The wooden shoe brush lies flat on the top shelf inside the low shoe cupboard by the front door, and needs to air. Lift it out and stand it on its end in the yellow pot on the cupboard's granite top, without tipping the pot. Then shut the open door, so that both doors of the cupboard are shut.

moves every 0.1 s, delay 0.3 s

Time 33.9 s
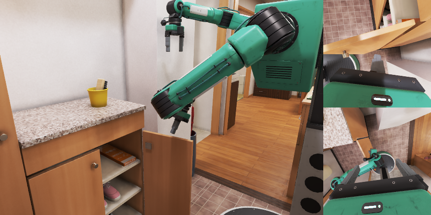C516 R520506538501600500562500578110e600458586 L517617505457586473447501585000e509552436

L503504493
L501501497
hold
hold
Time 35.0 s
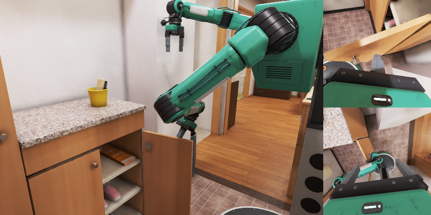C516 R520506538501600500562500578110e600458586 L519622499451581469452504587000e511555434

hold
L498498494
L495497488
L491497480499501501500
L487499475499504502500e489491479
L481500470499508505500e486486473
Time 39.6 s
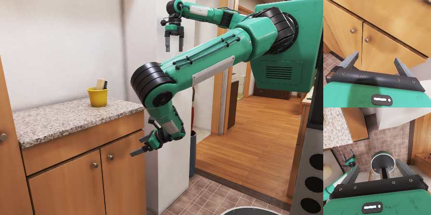C516 R520506538501600500562500578110e600458586 L470613466417551524523492597110e497526385

hold
hold
hold
hold
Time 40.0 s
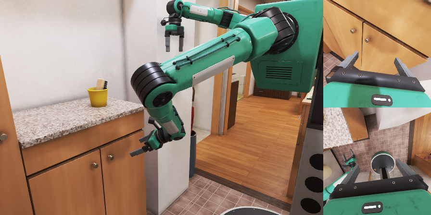C516 R520506538501600500562500578110e600458586 L470613466417551524523492597110e497526385

hold
hold
hold
hold
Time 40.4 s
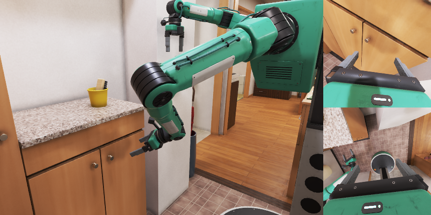C516 R520506538501600500562500578110e600458586 L470613466417551524523492597110e497526385

done
